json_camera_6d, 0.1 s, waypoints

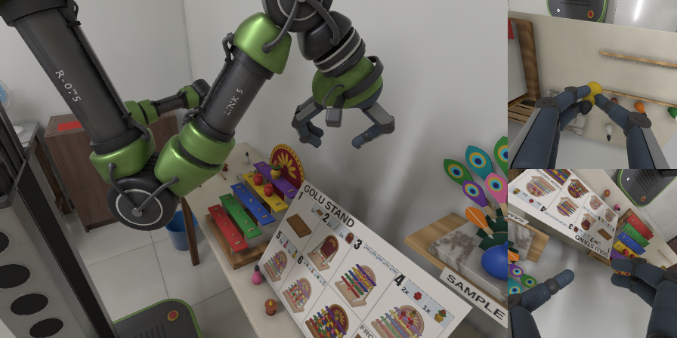R 139 -42 451, 12 64 76, -94 -16 29, 46, tips 0 -32 129, 12 31 130, -12 31 130. L -194 -93 1120, 12 91 39, -52 -28 81, 3, tips 0 10 145, 12 -11 147, -12 -10 147. Base. Camera 666, -1 -86 -51
{"right": {"position": [0.139, -0.042, 0.451], "rotation": [-0.307, 0.749, -0.588, -0.944, -0.163, 0.286], "gripper": 0.046, "thumb": [0.000, -0.032, 0.129], "index": [0.012, 0.031, 0.130], "middle": [-0.012, 0.031, 0.130]}, "left": {"position": [-0.194, -0.093, 1.120], "rotation": [-0.848, 0.302, -0.436, -0.516, -0.275, 0.811], "gripper": 0.003, "thumb": [0.000, 0.010, 0.145], "index": [0.012, -0.011, 0.147], "middle": [-0.012, -0.010, 0.147]}, "base": [0.000, 0.000, 0.000]}

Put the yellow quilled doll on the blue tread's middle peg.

{"right": {"position": [0.139, -0.042, 0.451], "rotation": [-0.306, 0.748, -0.589, -0.945, -0.162, 0.284], "gripper": 0.047, "thumb": [0.000, -0.032, 0.130], "index": [0.012, 0.031, 0.130], "middle": [-0.012, 0.031, 0.130]}, "left": {"position": [-0.131, -0.067, 1.018], "rotation": [-0.886, 0.272, -0.375, -0.447, -0.286, 0.848], "gripper": 0.000, "thumb": [0.000, 0.002, 0.142], "index": [0.012, -0.004, 0.144], "middle": [-0.012, -0.003, 0.144]}, "base": [0.000, 0.000, 0.000]}
